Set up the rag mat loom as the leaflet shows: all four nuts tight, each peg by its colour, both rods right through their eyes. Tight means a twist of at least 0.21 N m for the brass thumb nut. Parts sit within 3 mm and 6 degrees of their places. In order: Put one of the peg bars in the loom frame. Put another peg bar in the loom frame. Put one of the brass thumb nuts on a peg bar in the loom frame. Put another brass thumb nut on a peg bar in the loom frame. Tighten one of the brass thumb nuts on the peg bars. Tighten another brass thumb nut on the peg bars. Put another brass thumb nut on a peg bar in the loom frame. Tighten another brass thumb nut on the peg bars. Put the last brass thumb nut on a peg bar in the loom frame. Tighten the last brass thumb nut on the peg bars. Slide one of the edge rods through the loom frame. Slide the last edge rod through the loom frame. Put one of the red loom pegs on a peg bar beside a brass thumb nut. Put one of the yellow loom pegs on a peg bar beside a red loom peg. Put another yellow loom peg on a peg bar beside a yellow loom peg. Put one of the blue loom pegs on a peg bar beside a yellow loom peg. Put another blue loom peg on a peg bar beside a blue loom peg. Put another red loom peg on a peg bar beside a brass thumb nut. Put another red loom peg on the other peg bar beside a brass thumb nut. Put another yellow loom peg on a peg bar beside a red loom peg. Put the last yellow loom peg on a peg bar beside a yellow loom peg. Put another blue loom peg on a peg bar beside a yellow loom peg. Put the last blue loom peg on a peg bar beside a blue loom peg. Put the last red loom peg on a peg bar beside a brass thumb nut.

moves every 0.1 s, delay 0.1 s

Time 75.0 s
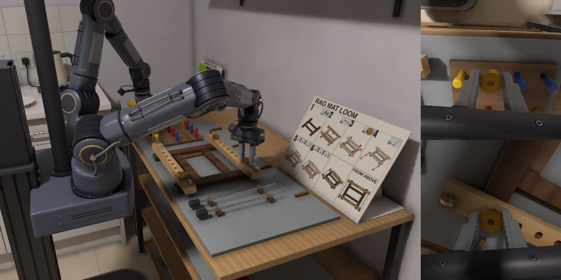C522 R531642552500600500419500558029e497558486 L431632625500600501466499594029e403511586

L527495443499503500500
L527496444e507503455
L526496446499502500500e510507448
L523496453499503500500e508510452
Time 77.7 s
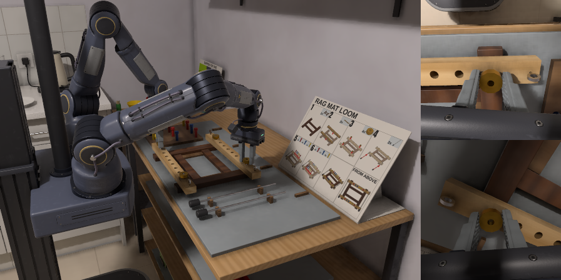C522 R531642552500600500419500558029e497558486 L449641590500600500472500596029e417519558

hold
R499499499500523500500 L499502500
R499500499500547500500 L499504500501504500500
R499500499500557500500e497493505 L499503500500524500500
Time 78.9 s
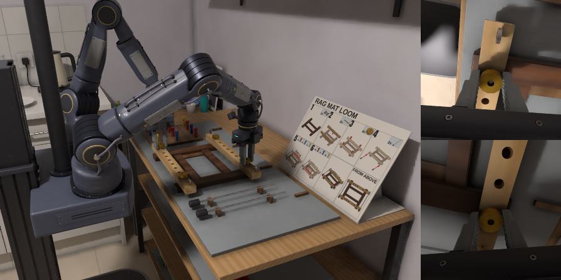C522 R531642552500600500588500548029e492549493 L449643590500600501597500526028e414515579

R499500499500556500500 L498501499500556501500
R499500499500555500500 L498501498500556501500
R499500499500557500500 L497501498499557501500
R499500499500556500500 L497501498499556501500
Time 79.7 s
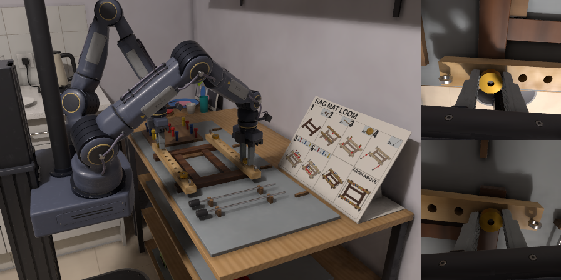C522 R531643552500600500539500408029e486542503 L450643590501600500516500401028e411516597

R499500499500556500500 L496501499501556501500
R499500499500556500500 L496501499501556501500
R499500499500557500500 L496501500500557501500
R499500499500555500500 L496501500500556501500
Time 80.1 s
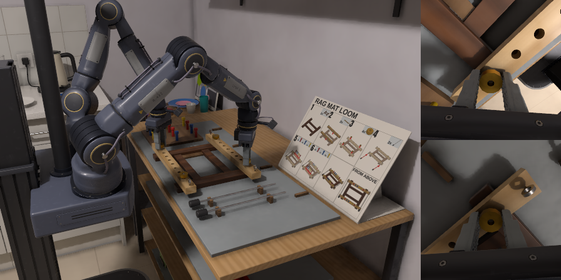C522 R531643552500600500459500409029e482540509 L450643590500600500438500422028e410518604

R499500499500557500500 L497501500501557500500
R499500499500557500500 L497501500501557500500
R499500499500557500500e494500513 L497501500501557500500
R499500499500557500500 L497501500500558500500
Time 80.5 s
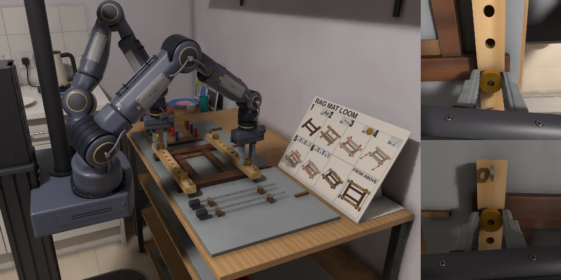C522 R531643552500600500404500471029e478539515 L450643590500600500400500495028e409520611

R499500499500555500500 L497501500500556500500
R499500499500555500500 L497501500500556500500
R499500499500556500500 L498501500501557500500
R499500499500556500500 L498501500501556500500
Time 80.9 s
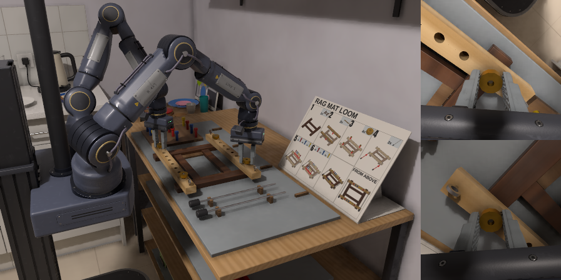C522 R531643552500600500414500551029e474539522 L449643590500600500429500571028e408523617

R499500499499553500500e486507526 L498501500500556500500
R499500499500536500500e487508525 L498501500500556501500
R499499499500517500515 L498501500500553501500
R499499499499506500507 L498501499500537500500
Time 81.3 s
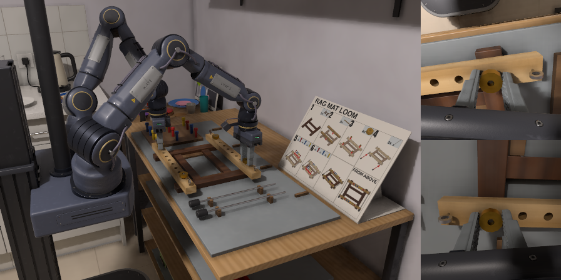C522 R531643552500600500453500588029e469540530 L449643590500600500503500600028e408526623

R499499499500498500500e499503505 L498501499500517500514
R499499499500477500500e499502504 L498501499500506500508
R499500500500455500500 L498501499500498500500
R500500500500445500500 L499501499500477501500
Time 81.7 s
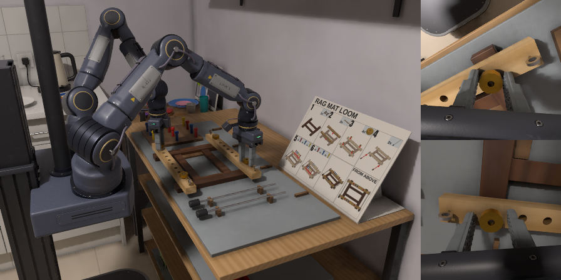C522 R531643552500600500428500569036e469540530 L449643590500600500517500598042e408527624

R500499499500444500500 L500500499500456501500
R500498499500444500500 L500499499500445500500
R499499499500444500500 L499499500501443500500
R499499499500444500500 L499499500501444500500
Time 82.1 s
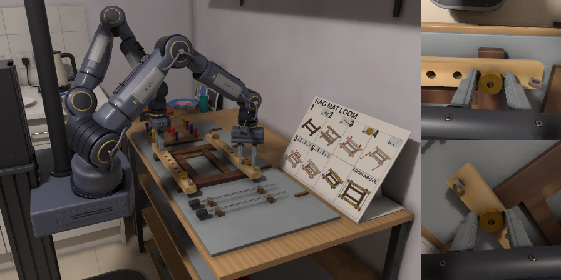C522 R531643552500600500400500493036e473539523 L449643590500600500447500585036e409524619

R499499500500443500500 L499499499500444500500
R500499500501443500500 L499499499500443500500
R500500499501444500500 L499499500500444500500
R499499499500443500500 L500499500500443500500
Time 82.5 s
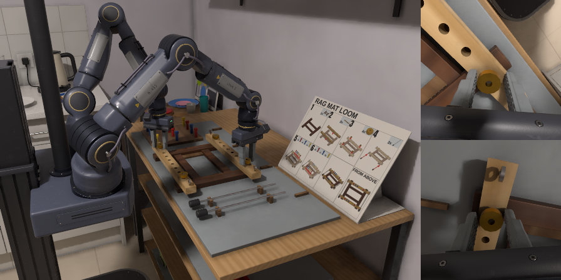C522 R532643552500600500438500421036e478539516 L449643590500600500402500518036e409521613

R499499499500444500500 L500499499500443500500
R499499500500444500500 L500499499500443500500
R500499500500444500500 L499499500500444500500
R499499500500444500500 L499500500500445500500
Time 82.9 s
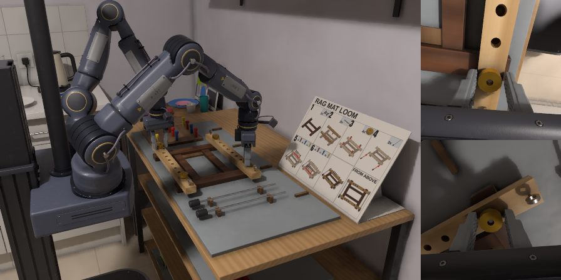C522 R532642552500600500517500401036e481540510 L449643590500600500421500438036e410518607

R499499499500444500500 L499500499500444500500
R499499499500445500500 L499499499500445500500
R500499499500444500500 L499499500500444500500
R500499499500443500500 L499499500500443501500
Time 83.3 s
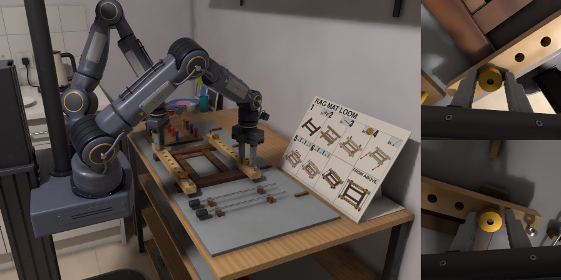C522 R532642552500600500585500447036e485542504 L449643590500600500493500400036e411516600

R499500500500443500500 L500499499500444500500
R499500500500445500500 L500500499500445500500
R499499500500443500500 L499500500500443500500
R499499500500445500500 L499499500500445500500
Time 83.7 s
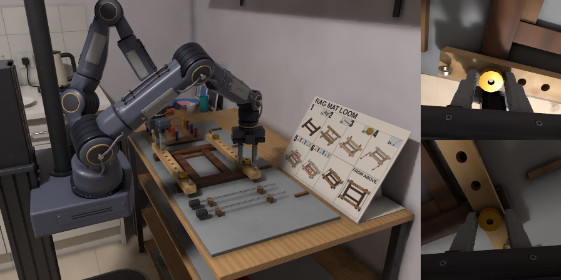C522 R532642552500600500596501528036e489545499 L449643590500600500570500428036e412515592

R499499500500444500500 L499499500500444500500
R499499499500443500500 L499499500500443500500
R500499499501444500500 L500499500500444500500
R499500500501444500500 L499500500500445500500
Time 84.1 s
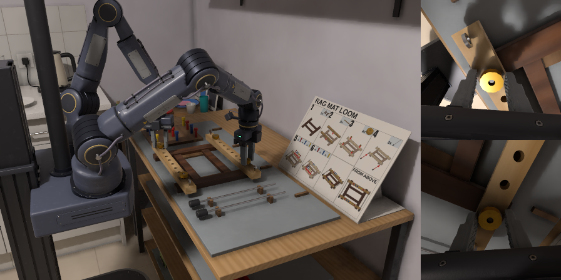C522 R532642551499600500544500590036e492548494 L449643590500600500600500504036e414515583

R499500500500443499500 L499500500500444500500
R499499500500444499500e508512489 L499499499500445500500
R499499499500444500500 L499499500500444500500
R499499500500444500500 L499499500501444500500
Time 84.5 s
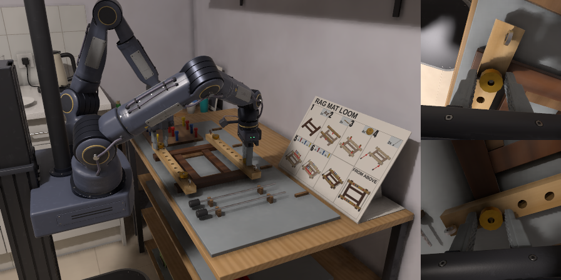C522 R532642551500600500462500593036e495552490 L449643590500600499564501577036e416515573

R499499500500447500482e507513492 L499499500501444500500
R499499500500463500500 L499499500500444499500
R500499500500483500500e504509495 L499500500500449499482
R499499501500494500500 L499500500500464500500
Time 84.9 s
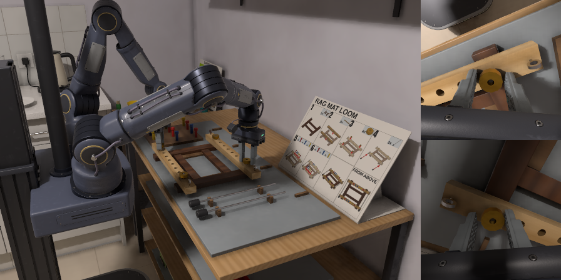C522 R531642552500600500419500559028e497557487 L449643590500600500487500599036e418518562

L499500500500483500500
L500499500500494500500
hold
hold
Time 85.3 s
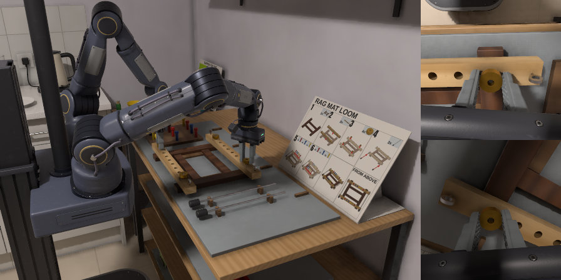C522 R531642552500600500419500558027e497557487 L449643590500600500471500596029e418519559

hold
hold
R500499499500524500500 L499500500500524500500
R500500499500547500500 L499500500500547500500
R500500499500556500500 L499500500500556500500
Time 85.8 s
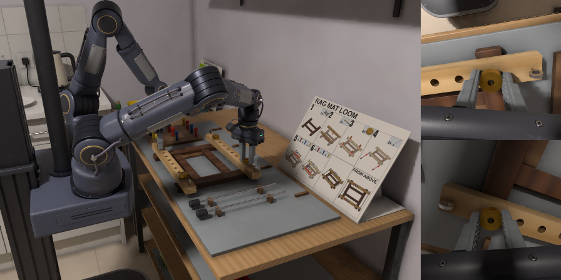C522 R532642552500600500442500581027e496555488 L449643590500600500505500600029e417517564

R500500499500557500500 L499500500500556500500
R500500499500557500500 L499500500500556500500
R500500499500557500500 L499500500500556500500
R500500499500557500500 L499500499500556500500
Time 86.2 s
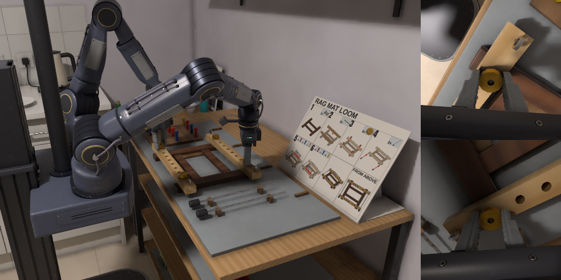C522 R532642552500600500521500598027e494551491 L449643590500600500578500563029e415515575

R500500500500557500500 L499500499500556500500
R500500500499557500500e495494509 L499500499500556500500
R500500500500558500500 L499500499500556500500
R500500500500558500500 L498500499499557500500
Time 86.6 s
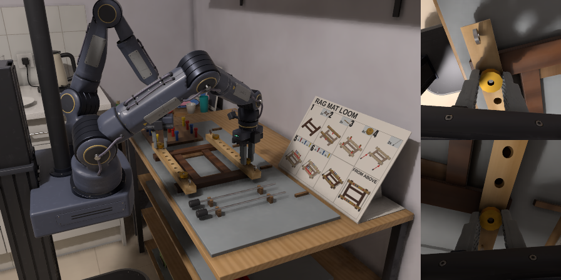C522 R531642551500600500587500550027e491547495 L450643590500600501599500485029e413515584

R500500500499557500500 L498500499499557500500
R501500500500556500500 L498500499500555500500
R501500500500557500500 L498500499500556500500
R501500500500558500500 L498500499500556500500
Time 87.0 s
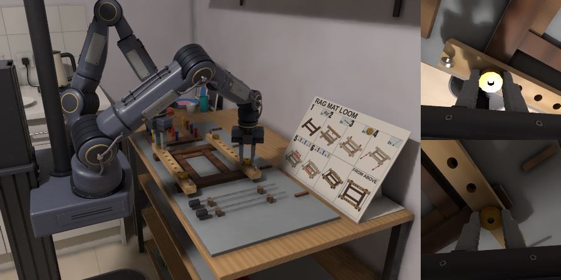C522 R531642551499600500595501469027e488544500 L450643590500600500555500416029e412515593

R501500500500558500500 L498500499500556501500
R501500500500557500500 L497500499500556501500
R501500500500557500500 L497500499500557501500
R502500500500556500500 L497500499500555501500
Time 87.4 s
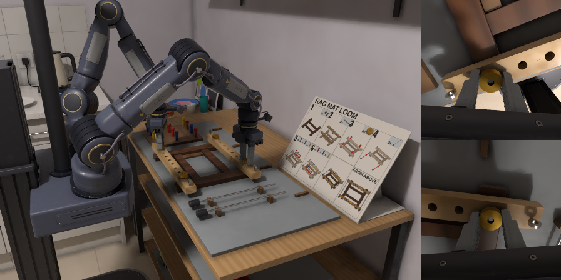C522 R531642552499600500540501409027e484541505 L450643590500600500474500403029e411517601

R502499500499557500500 L497500500500556500500
R502499500499557499500 L497500500500556500500
R502499499500557499500 L497500500501556501500
R502499499499558499500e492498513 L498500500501557501500
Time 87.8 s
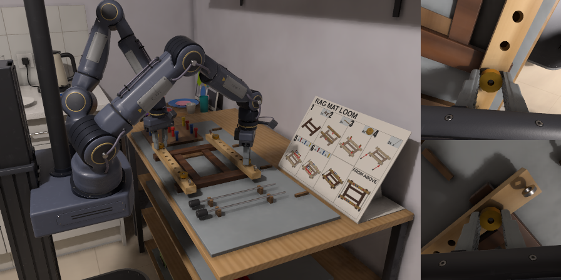C522 R531642552499600501460500409027e481539511 L450643590500600500411500454029e410519608

R502500499499558499500 L498500500500557500500
R502499499499557499500 L498500500500556500500
R501500499499556499500 L498500500500555500500
R501500499499557499500 L498500500500555500500
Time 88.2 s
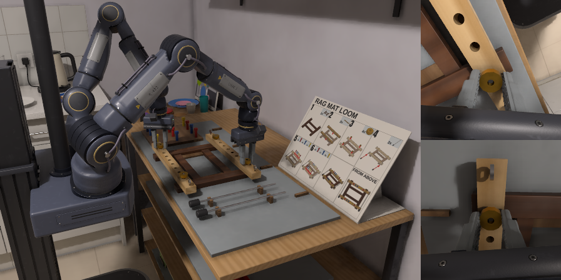C522 R531642552499600501405500470027e477539518 L450643590500600500407500536029e409522615

R501500499499557499500 L498500500501556500500
R501500498499556500500 L498500500500555500500
R501500498499557500500 L498500500500557500500
R500500499499556500500 L499500500500555500500
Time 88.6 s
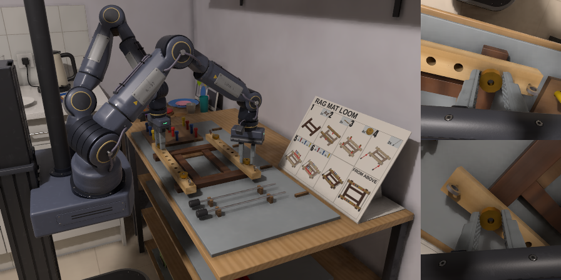C522 R531642552499600500413499550027e473539525 L449643590500600500463500593029e408525620

R500500498499554500500e488507523 L499500500500553500500
R500499499499538500500 L499500499500537500500
R500499499499518500514e493506514 L499500499500518500515
R500499499500506499509 L499500499500506500507
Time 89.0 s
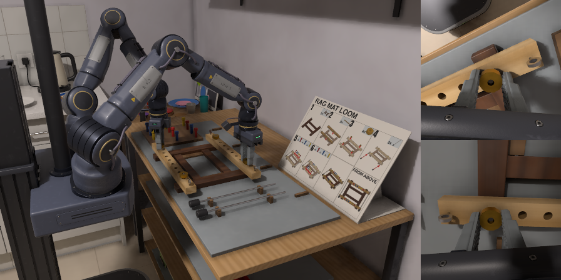C522 R532642552499600500453499588027e469541532 L449643590500600500518500598029e408527624

hold
R500499499500500500500
hold
hold
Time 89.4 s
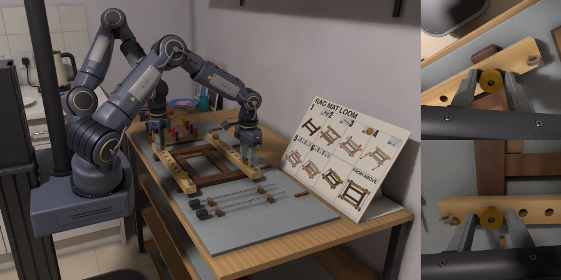C522 R532642552500600500454500589036e468541532 L449643590500600500519500598036e408527624

R499500499500496500500 L499499499500496500500
R499500499500477500500 L499499500500477500500
R499499499500456500500 L499499500500456500500
R499499500500445500500 L500499499500445500500
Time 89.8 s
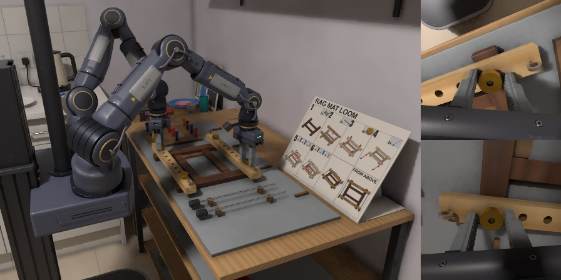C522 R532643552499600500428500569036e470540530 L449643590500600500486500599036e408526622

R500499499500444499500 L500499499500444500500
R500499499500444500500 L500499499500444500500
R499499499500444500500 L499500499500444500500
R499499499500444500500 L499500499501443500500
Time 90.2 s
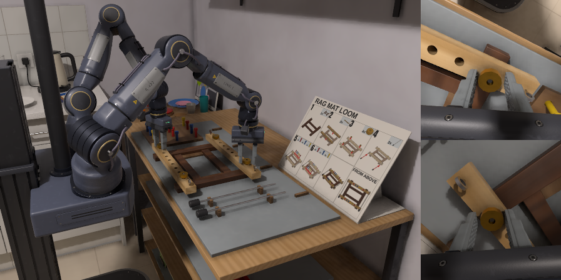C522 R532642552500600500400500492036e474539523 L449643590500600499417500556036e409522616

R499499500500444500500 L499499499501444500500
R500499500500443500500 L499499499500443500500
R499500499500444500500 L499499500500444500500
R499500499500444501500 L500499500500444500500
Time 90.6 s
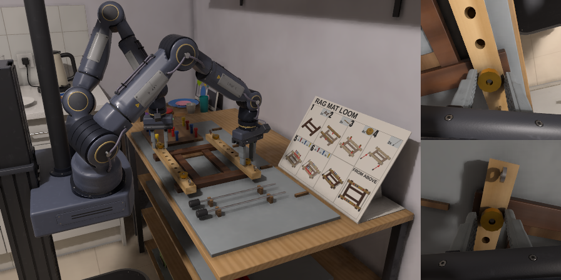C522 R532642552500600500439500421036e478539516 L449643590500600500403500475036e409520610

R499499499500445501500 L500499499500445500500
R500499499500444500500 L499500499500444500500
R499499500501443500500 L499500499500443500500
R499499500500444500500 L499500500500444500500
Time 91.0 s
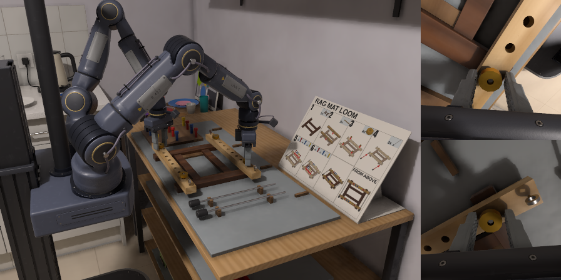C522 R532642552500600500518500402036e482540510 L449643590500600500453500412036e411517604

R499499499500445500500 L500499500500444500500
R499499500500443500500 L499499500500443500500
R499500499500444500500 L499499499500445500500
R499500500500443500500 L499500499500444500500
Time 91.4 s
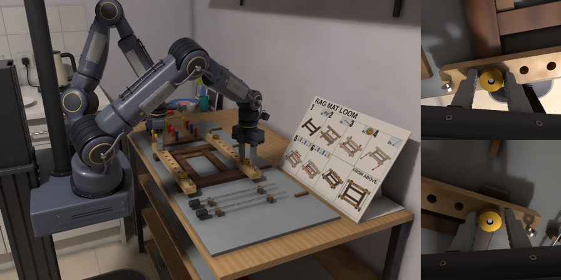C522 R532642552500600500585500448036e485542504 L449643590500600500535500406036e412516596

R499499500500445500500 L499500500500445500500
R499499500500444500500 L499500500500443500500
R499499499500445500500 L499499500500445500500
R499500499500444500500 L499499500500445500500
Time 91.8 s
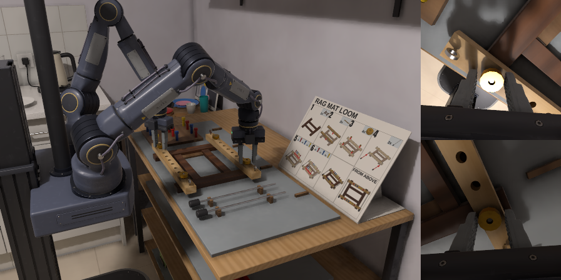C522 R532642552500600500596500528036e489545499 L449643590499600500593501463036e413515588

R499500500500444500500 L500499499500445499500
R499500500500444500500 L499500499500444499500
R500499500501444500500 L499500500500444500500
R499499500500443500500 L499500500500444500500
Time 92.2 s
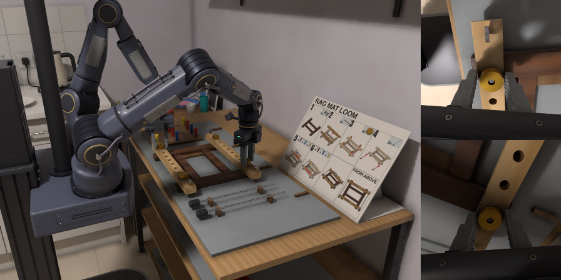C522 R532642552500600500544500590036e492548494 L449643590500600500590500544036e415515579

R499499500500443500500 L499499500500444500500
R499499500500444500500 L499499500500444500500
R499499499500445500500 L499499500500445500500
R499500500501444500500e507513490 L499500500500444500500
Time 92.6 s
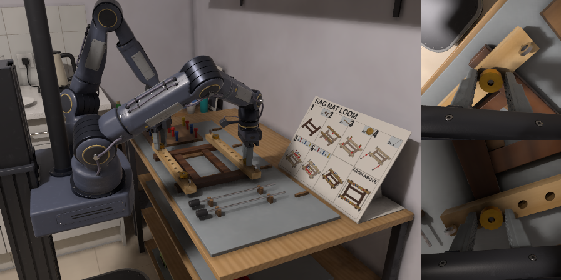C522 R532642552500600500463500593036e494552491 L449643590500600500528500596036e417516568

R499500500501447500482 L499500500500447500482
R499499500500463500500e506512492 L500500499500464500500
R499499500500482500500 L499499500500483500500
Re503506496
